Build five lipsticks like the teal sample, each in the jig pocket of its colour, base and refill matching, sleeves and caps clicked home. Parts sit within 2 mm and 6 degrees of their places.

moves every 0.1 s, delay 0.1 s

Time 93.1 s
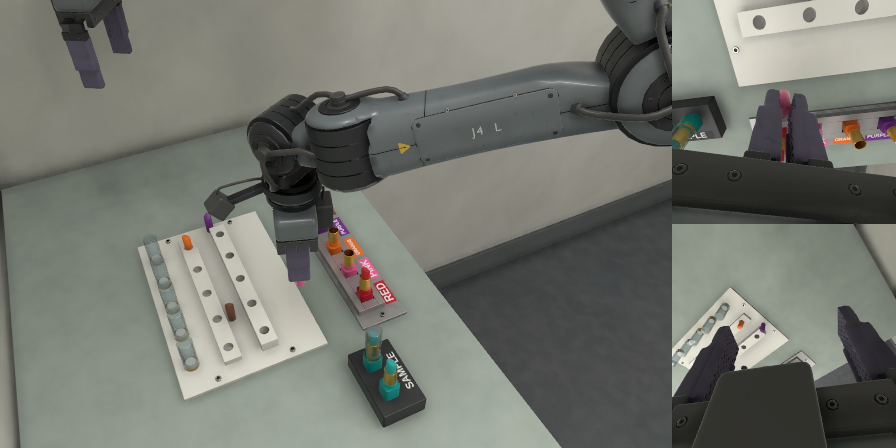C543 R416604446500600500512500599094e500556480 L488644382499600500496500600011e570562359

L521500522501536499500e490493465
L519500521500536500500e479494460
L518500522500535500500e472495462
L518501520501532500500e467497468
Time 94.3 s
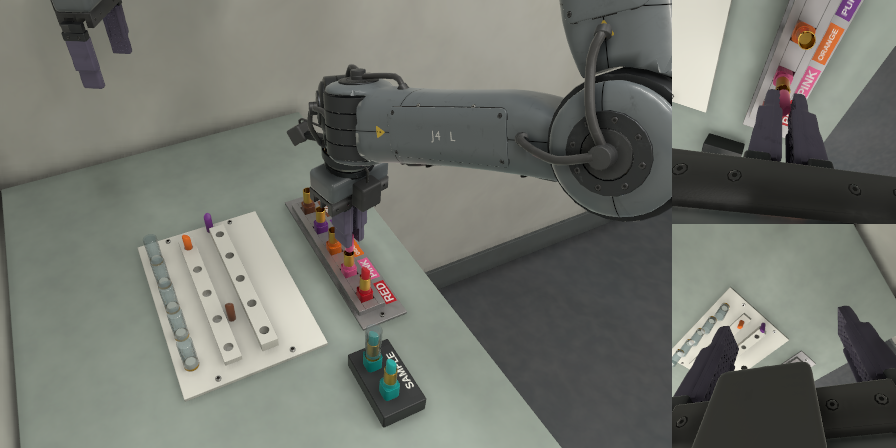C543 R416604446500600500512500599094e500556480 L504646398500600500579500561011e552558332

L499508499
L499511499
L500511500
L501509500
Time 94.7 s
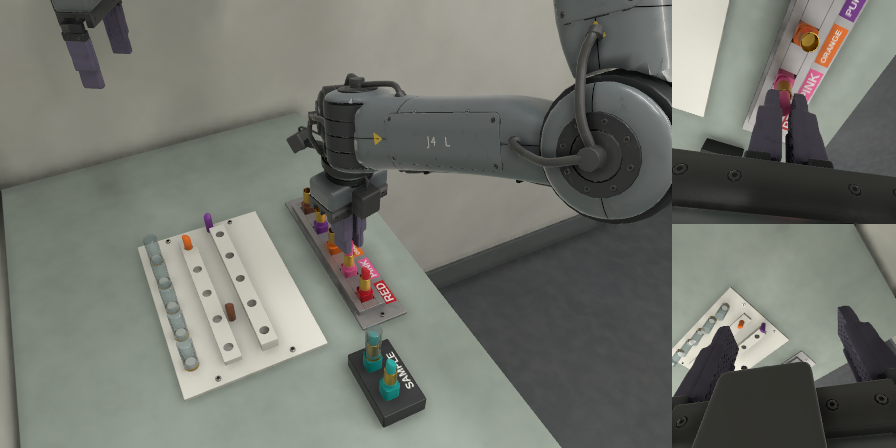C543 R416604446500600500512500599094e500556480 L504649398500600501579499561011e550558331

L500505500e493501498
hold
L500500499
hold
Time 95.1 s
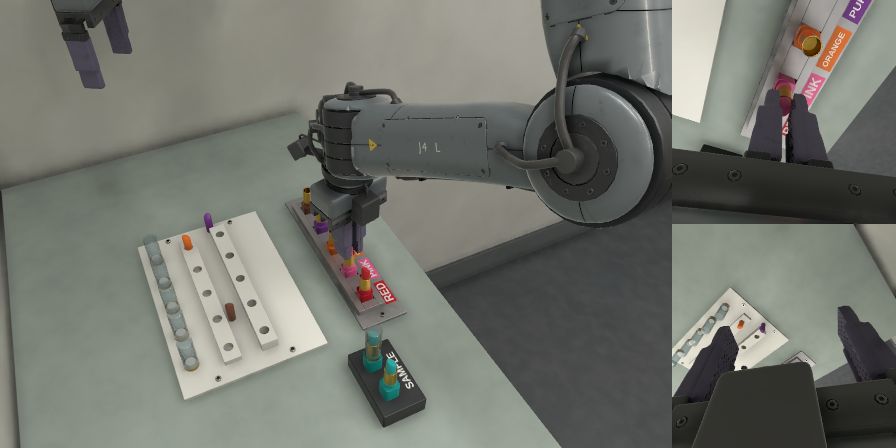C543 R416604446500600500512500599094e500556480 L504652398500600501579499561011e547558331

L500500500500500500511
hold
hold
hold
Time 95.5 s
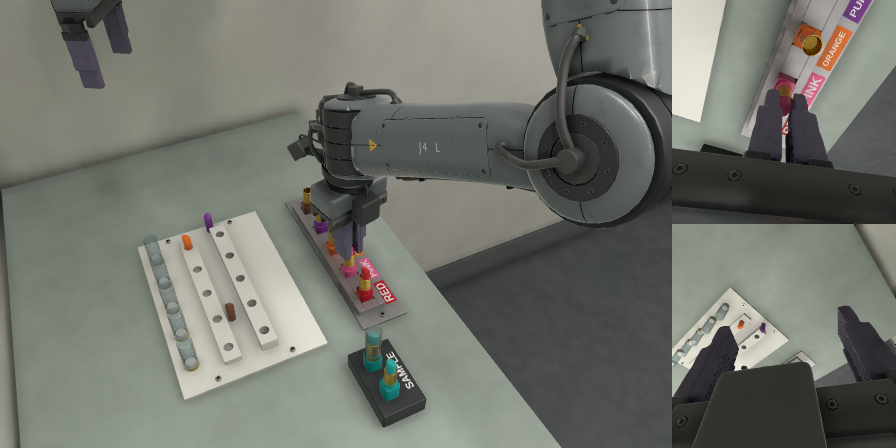C543 R416604446500600500512500599094e500556480 L504652398500600501579499561011e547558331

hold
hold
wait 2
L500488501
L499478501
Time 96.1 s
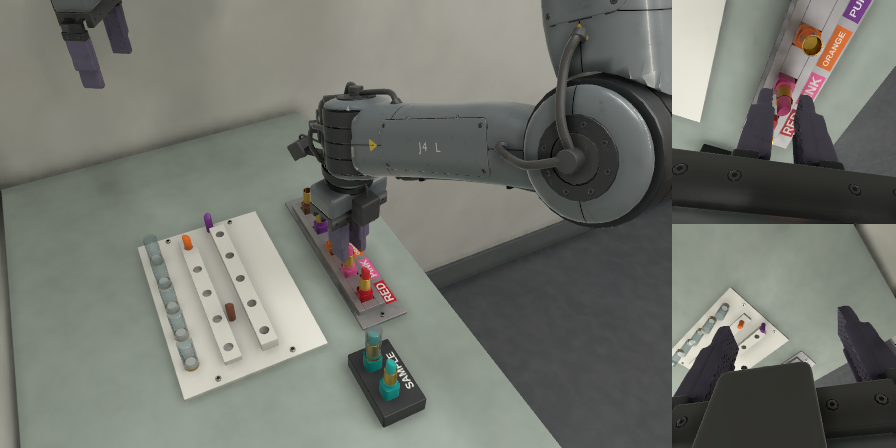C543 R416604446500600500512500599094e500556480 L504652398500600501579499561022e547558331

L491482502500499500500
L480490504500497500500
L463496508500495500500e503520541
L448499510499493500500e492525554
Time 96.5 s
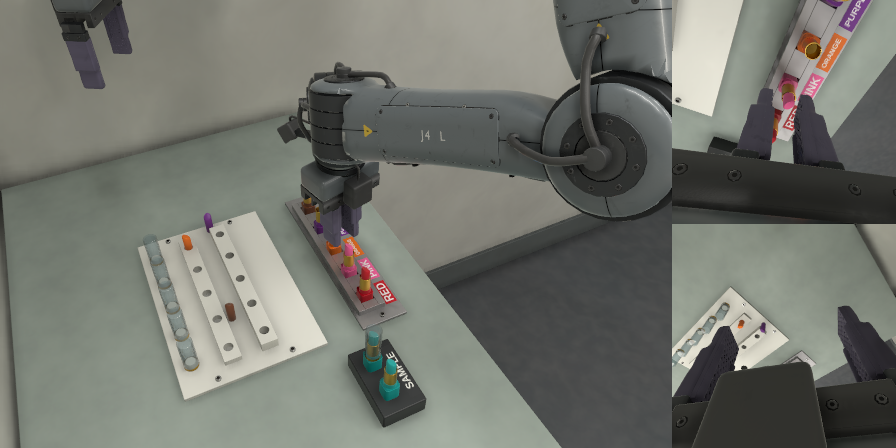C543 R417604446500600500512500599094e500556480 L500644399500600501578499563022e551560335

L440500513499492500500e478524555
L437500513500491500500e465519548
L437501513500491500500e456513538
L437504513500492500500e449507527
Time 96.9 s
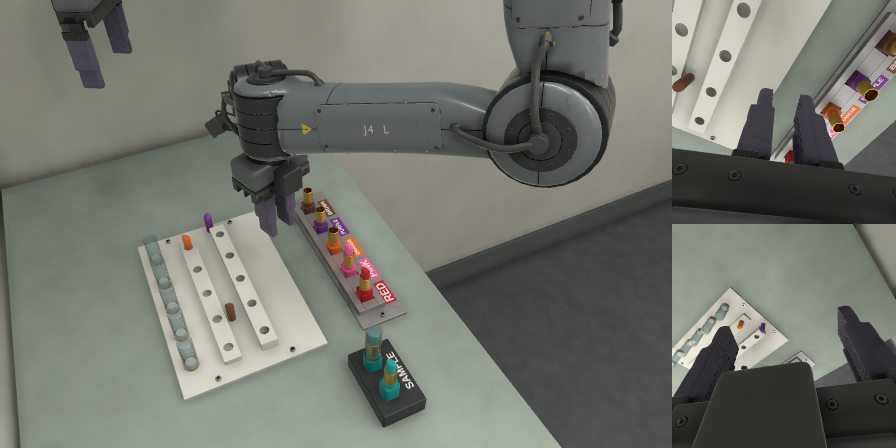C543 R416604446500600500512500599094e500556480 L475644404500600501570499572022e543570358

L439510512500492500500e444502517
L443516510500492501500e444497510
L457515508500494501500
L474510505500496501500
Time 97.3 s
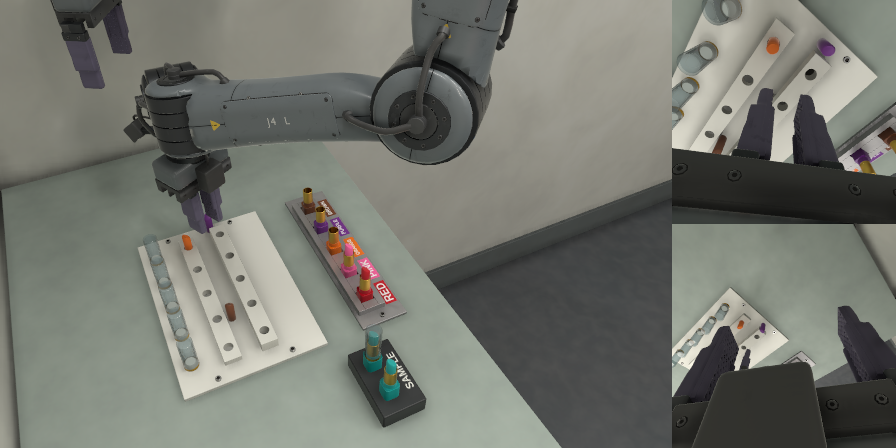C543 R416604446500600500512500599094e500556480 L448649410501600501560499580022e519571368

L489506502
hold
hold
hold
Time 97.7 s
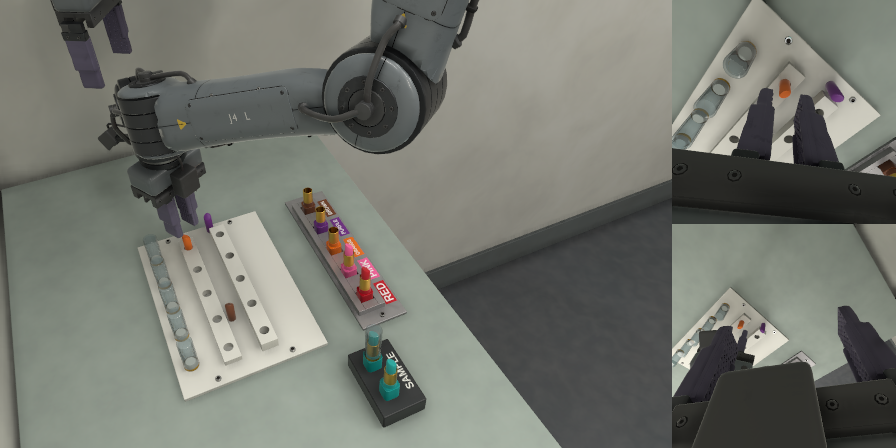C543 R416604446500600500512500599094e500556480 L441652412500600501557499582022e512570369

L500508500
L500517500
L500518500
L501515500499500500488e490496496
